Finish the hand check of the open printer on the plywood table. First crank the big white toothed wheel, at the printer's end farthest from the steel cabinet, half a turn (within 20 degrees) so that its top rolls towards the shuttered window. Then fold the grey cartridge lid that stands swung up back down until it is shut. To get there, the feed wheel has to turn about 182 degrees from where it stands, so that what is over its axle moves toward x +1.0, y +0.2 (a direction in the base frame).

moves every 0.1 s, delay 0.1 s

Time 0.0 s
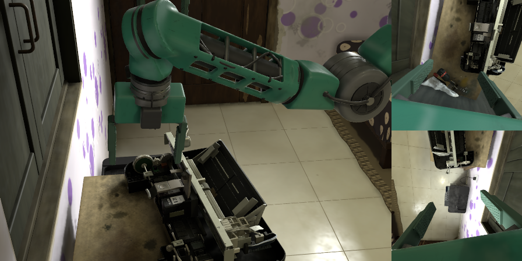C531 R479606555496599488411491456104e568580576 L476631438489599510598510516104e569602454

hold
B501497505
B505490518
B510480536
B515471552
B518465562
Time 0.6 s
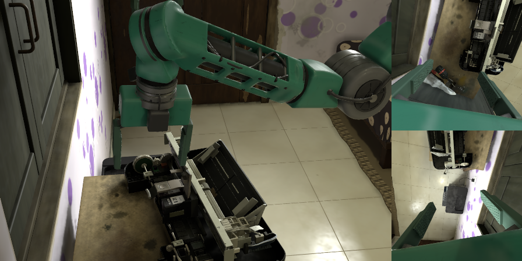C531 R474606552497599488414491450104e563580579 L479631435488599509597510523104e570602457

B520463567
B519463566
B517467559
B513474547
B509483531
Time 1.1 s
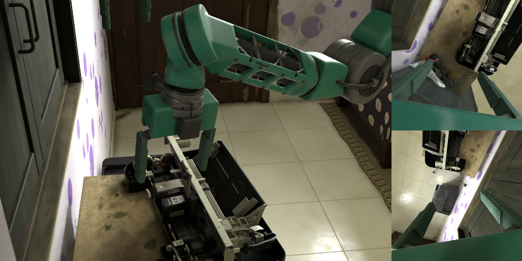C531 R457606541500599488428491431104e538580587 L489631428486599506589510545104e573602470

B504493513
hold
hold
hold
hold
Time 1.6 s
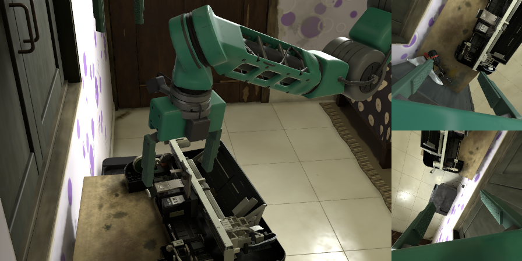C531 R455606539500599487431491429104e531580588 L491631427486599506587510548104e573602473

hold
hold
R501506500497501499460
R503515499494503497460
R507529499489505495460e509522509 Le500499500
R509540498485507492500e514528512 Le500498500
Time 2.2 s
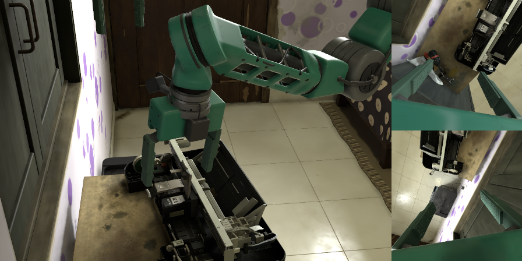C531 R455609539502599483429490430104e532582589 L491631427486599506587510548104e573602473

R512549498482508490500
R512551497482509489460
R512552497482509489460
R512553497483509488460
R511553497485509488460
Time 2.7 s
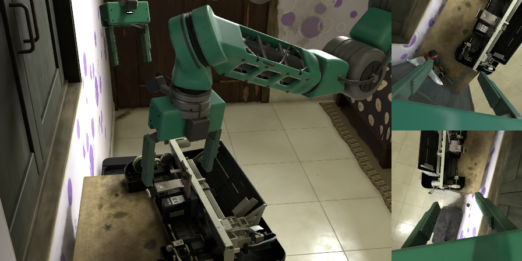C531 R461633537513588454418484446074e541595595 L491631427486599506587510548104e573602473

R511554497487509488460
R510553496488508489460
R510550496490507490460
R509546495493507491500
R508541494495506492500
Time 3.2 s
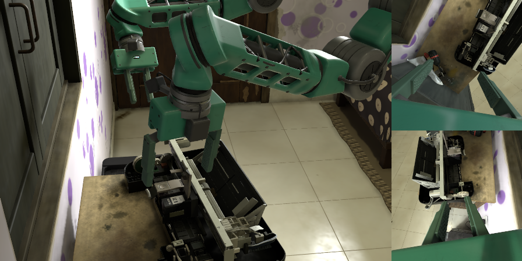C531 R467660535521571433408491461029e545601596 L491631427486599506587510548104e573602473

R506533494497505494500
R504525494498504495500
R502516495
R502510497500501498500
R500504498
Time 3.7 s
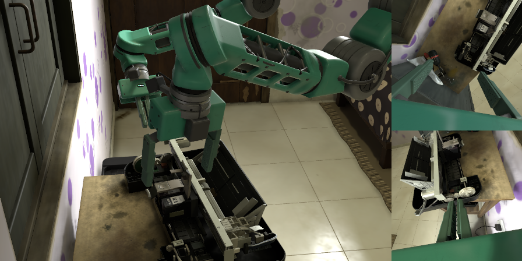C531 R469676532523564427405499469005e543605596 L491631427486599506587510548104e573602473

hold
R500500500
hold
hold
R502502496
R505505491
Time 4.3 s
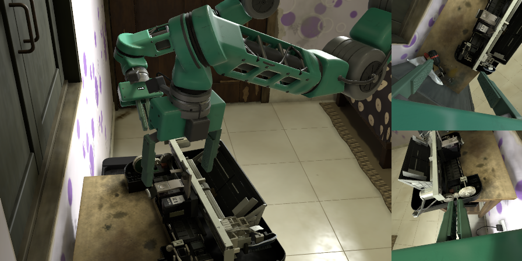C531 R470677532523564427405500470005e542605596 L491631427486599506587510548104e573602473

R510511483
R513516477
R512519475
R509518477500500501500
R504515483
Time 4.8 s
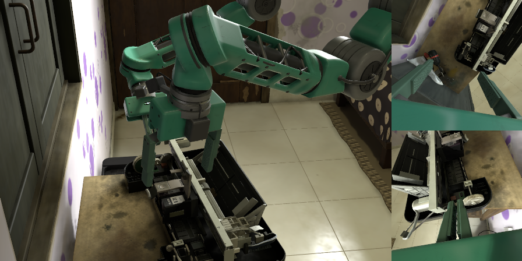C531 R475684521524564427405500469005e543606595 L491631427486599506587510548104e573602473

R501511490
R498507495
R498504498
R497500499
R496498499
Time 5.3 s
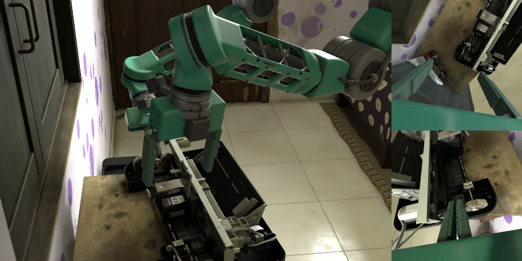C531 R475688518523564427405500469004e540607594 L491631427486599506587510548104e573602473

R494496498
R491495497
R488495496
R485495495
R484496495
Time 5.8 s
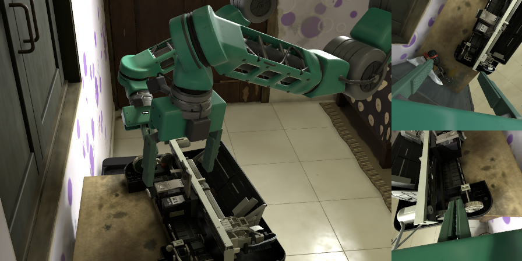C531 R472686517524564427405500469003e538607593 L491631427486599506587510548104e573602473

R485499495
R486503495
R487505495
R488506496
R489507497
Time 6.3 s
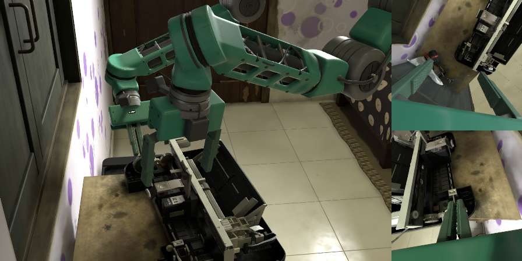C531 R464685514523564427405499469005e531606591 L491631427486599506587510548104e573602473

R491509497
R493509498
R495509499
R497509499
R499508500
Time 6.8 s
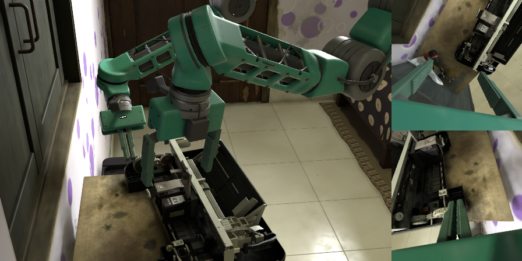C531 R459688512523564427405499469004e524605588 L491631427486599506587510548104e573602473

R501507500
R500504500
R497500500
R496493502
R494485506
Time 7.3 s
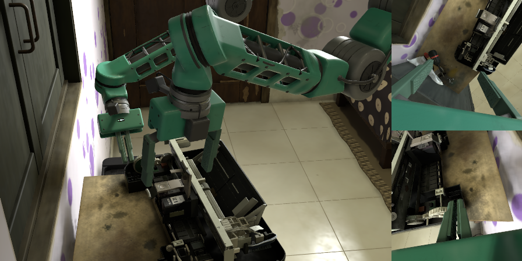C531 R457689512523564427405500469005e522605587 L491631427486599506587510548104e573602473

R492481511
R493485514
R495489512
R497494508
hold
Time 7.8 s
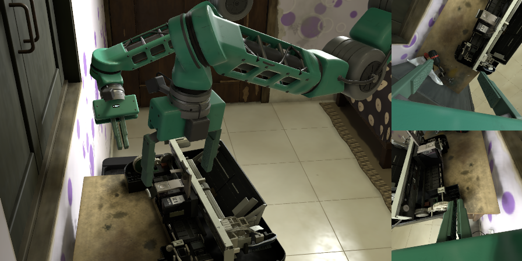C531 R454682517523565427405499470005e523604589 L491631427486599506587510548104e573602473

hold
hold
R502494499
R506487497
R512477492
R520471486
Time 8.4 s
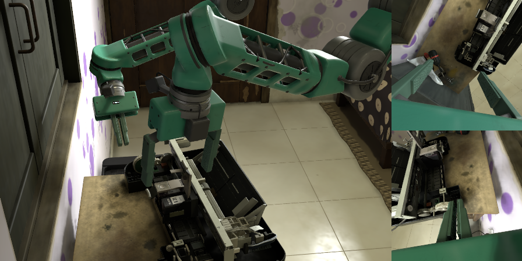C531 R455679517523565427405499469005e525603590 L491631427486599506587510548104e573602473

R527469479500503500500
R533472474500507499500
R538479470500509499500
R540485469499509499500
R542491469499509500500
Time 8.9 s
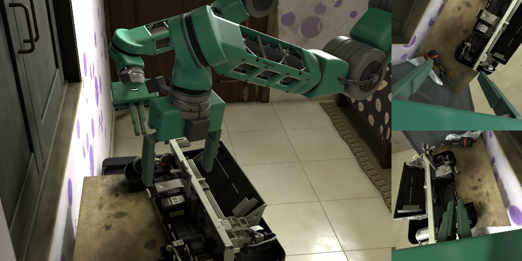C531 R469665506517565426403500477005e541603593 L491631427486599506587509548104e573602473

R543495469499509500500
R543499470499509500500
R541502470500509500500
R538503469500509500500
R533504468499508500500
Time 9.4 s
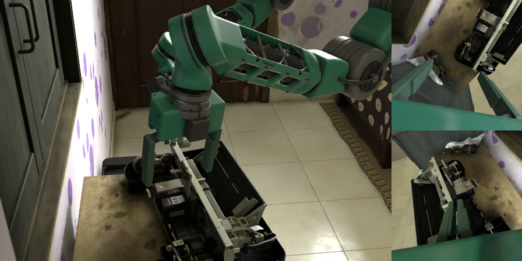C531 R491663490505565424400500494005e554601602 L491631427486599506587510548104e573602473

R524505469499506499500
R515505471
R507504474500502500500
R502504478
R496503482500500500500
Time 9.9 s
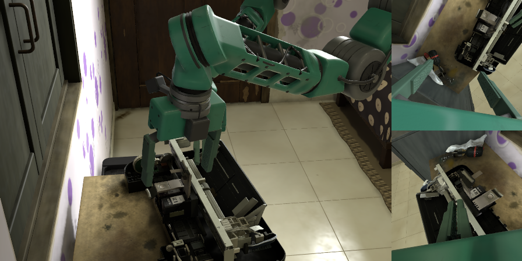C531 R502665474498565424400500503005e551602601 L491631427486599505587510548104e573602473

R490502485
R485500489
R483498492
R482497494
R482498493
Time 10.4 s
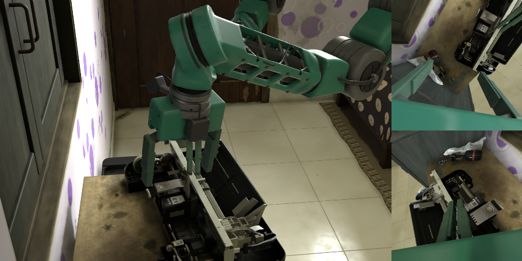C531 R497666467498564424400500503005e547603594 L491631427486599505587510548104e573602473

R483501493
R483503492
R483506493
R485508492
R487512494
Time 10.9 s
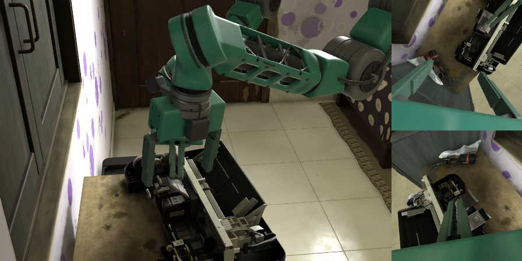C531 R488666463498564424400500503005e542603587 L491631427486599506587510548104e573602473

R490514495
R493515497
R496513498
R498510499
R500509500
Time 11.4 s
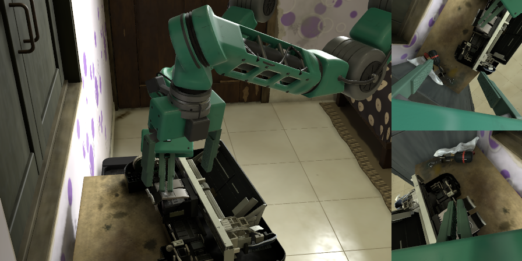C531 R483673461498564424400500503005e538604582 L491631427486599506587510548104e573602473

R501507501
R501507502
R501508502
R501509503
R502510503
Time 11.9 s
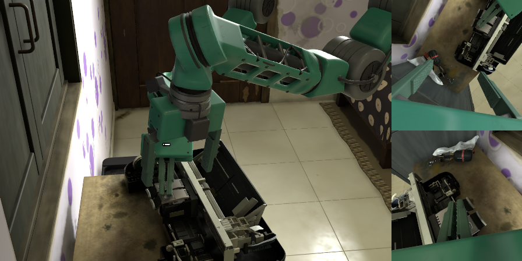C531 R483675461498564423400500503004e537604582 L491631427486599506587510548104e573602473

hold
hold
R502504503
R502496504501500500540
R502482508501500500540
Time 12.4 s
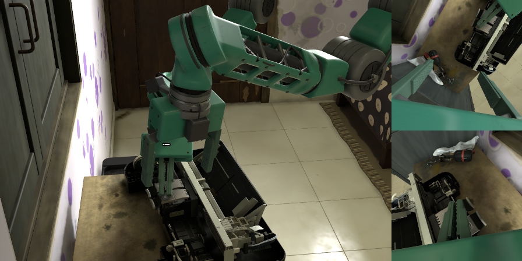C531 R483675461498564423400500503004e537604582 L491631427486599506587510548104e573602473

R500468510500500500540
R499462512500500500540
R500465516501500500540
R501466520500500500540
R501468522500500500540
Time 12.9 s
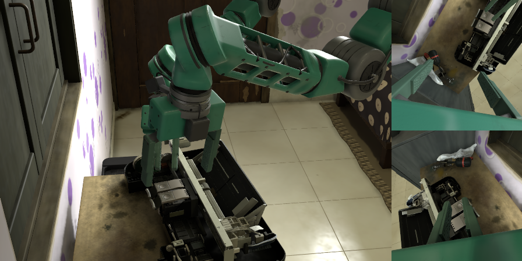C531 R483659468497565424400500503028e542602588 L491631427486599506587510548104e573602473

R500472521500500500540
R500476518500500500540
R500483513500499500540
R500490509500499499540
R500496504500500499535
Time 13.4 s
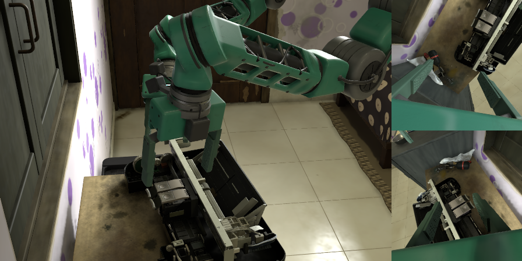C531 R483647477498564423400500503073e548599596 L491631427486599506587510548104e573602473

hold
hold
hold
hold
hold
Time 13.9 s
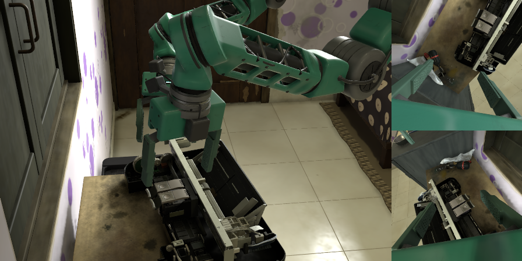C531 R484646478498564423400501503104e548599596 L491631427486599506587510548104e573602473

hold
hold
hold
hold
hold
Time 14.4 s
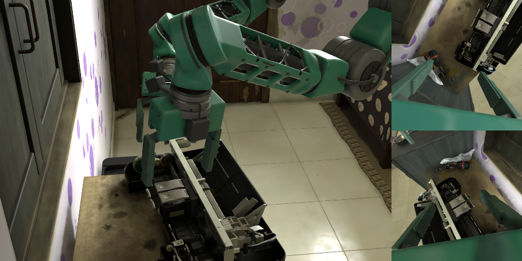C531 R484646478498564423400501503104e548599596 L491631427486599506587510548104e573602473

hold
hold
hold
hold
hold
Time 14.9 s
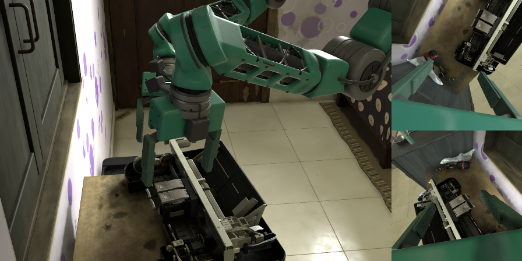C531 R484646478498564423400501503104e548599596 L491631427486599506587510548104e573602473

done
